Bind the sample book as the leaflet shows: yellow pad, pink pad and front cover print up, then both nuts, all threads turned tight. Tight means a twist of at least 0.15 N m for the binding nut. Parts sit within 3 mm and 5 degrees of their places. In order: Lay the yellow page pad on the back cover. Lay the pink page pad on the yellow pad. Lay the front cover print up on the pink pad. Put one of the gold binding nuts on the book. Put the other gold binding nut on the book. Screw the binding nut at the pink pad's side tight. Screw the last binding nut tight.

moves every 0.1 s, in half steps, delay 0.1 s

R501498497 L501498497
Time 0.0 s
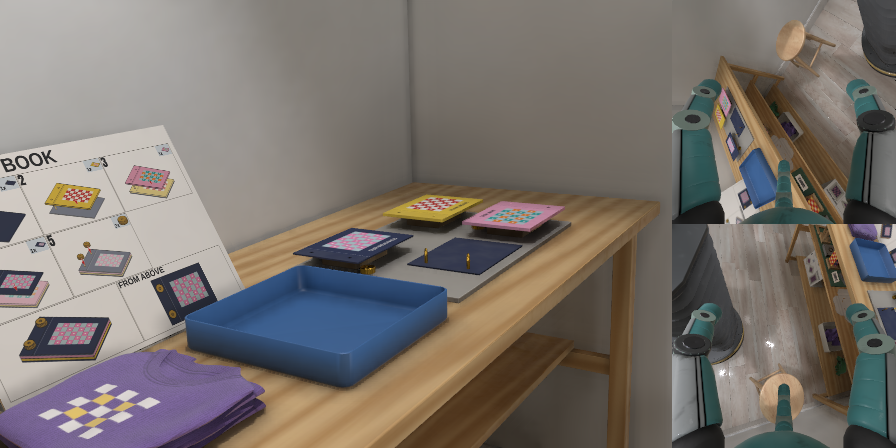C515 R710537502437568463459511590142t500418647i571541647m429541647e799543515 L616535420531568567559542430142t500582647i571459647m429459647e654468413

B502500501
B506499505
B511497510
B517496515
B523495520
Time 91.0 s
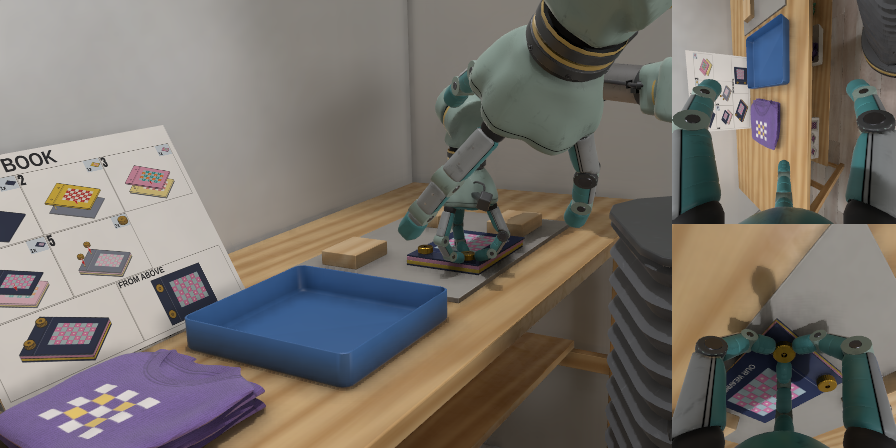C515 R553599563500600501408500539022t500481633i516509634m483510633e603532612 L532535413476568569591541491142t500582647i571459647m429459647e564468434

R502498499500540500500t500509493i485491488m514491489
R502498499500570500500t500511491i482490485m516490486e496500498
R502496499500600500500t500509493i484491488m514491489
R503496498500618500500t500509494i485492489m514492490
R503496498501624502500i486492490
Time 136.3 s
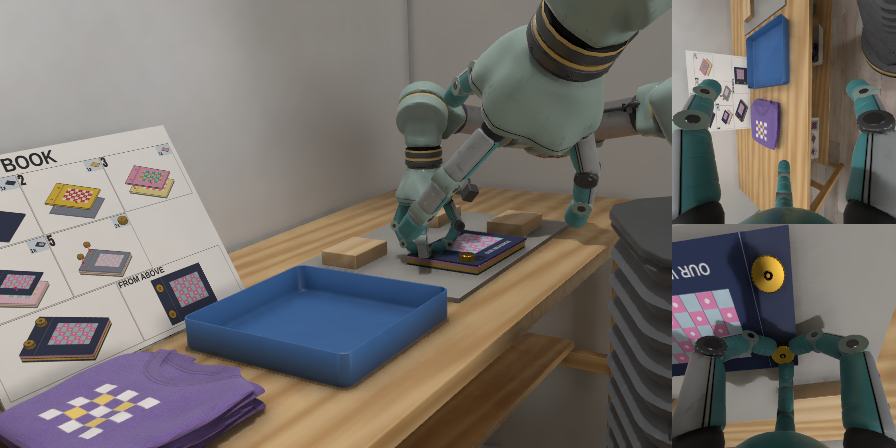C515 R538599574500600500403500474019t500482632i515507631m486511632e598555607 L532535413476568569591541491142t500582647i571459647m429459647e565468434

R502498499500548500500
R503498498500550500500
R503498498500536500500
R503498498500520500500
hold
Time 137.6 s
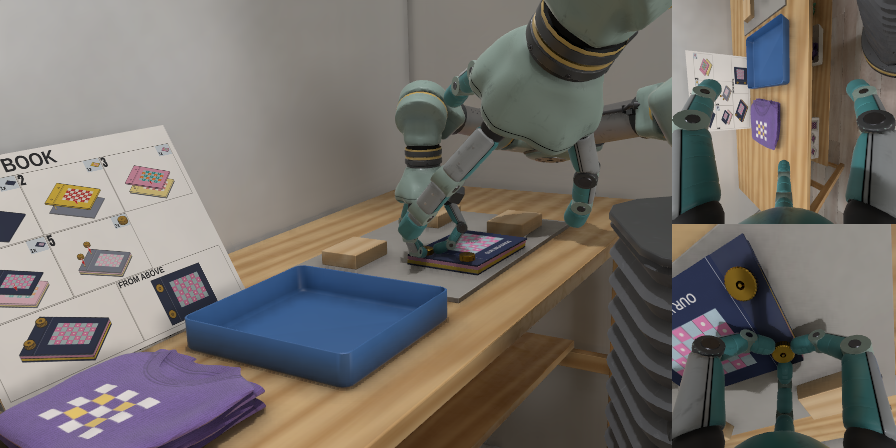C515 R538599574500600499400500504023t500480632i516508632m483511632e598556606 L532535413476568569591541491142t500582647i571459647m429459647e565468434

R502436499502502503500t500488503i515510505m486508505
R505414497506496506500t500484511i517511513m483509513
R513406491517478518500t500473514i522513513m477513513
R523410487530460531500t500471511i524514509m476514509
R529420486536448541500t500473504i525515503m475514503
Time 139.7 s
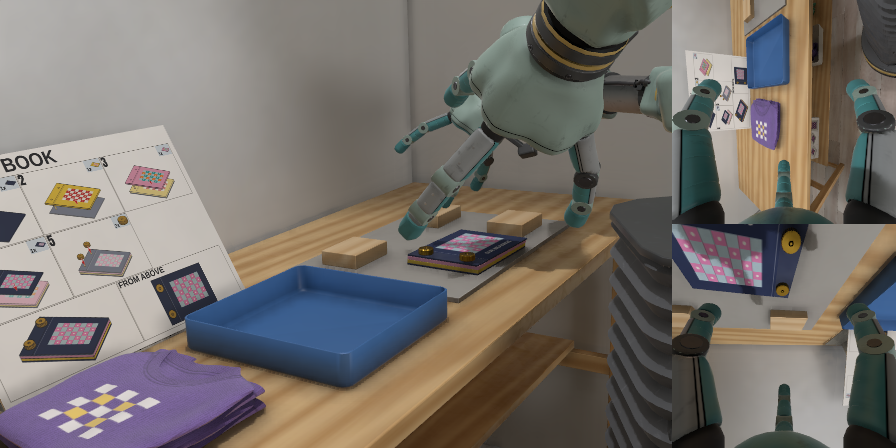C515 R544566571449583524423469444142t500418646i571541647m429541647e609539614 L532535413476568569591541491142t500582647i571459647m429459647e565468434

done
